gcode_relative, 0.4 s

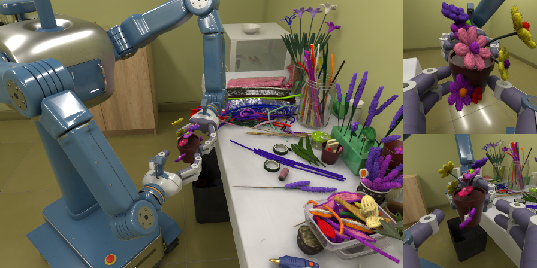R 540 43 131, -35 94 -5, 94 35 0, 71, tips 0 -45 146, 12 44 147, -12 44 147. L 514 115 116, 34 -93 -18, -94 -34 0, 47, tips 0 33 145, 12 -33 147, -12 -28 146. Camera 976 -381 609, -54 63 -55, 76 64 -1

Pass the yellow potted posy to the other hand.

T1 G91 G1 X-12.2 Y32.4 Z-3.5 A0.9 B0.4 C-0.4 S71.6
T2 G91 G1 X0.0 Y0.0 Z0.0 A0.0 B0.0 C0.0 S31.6
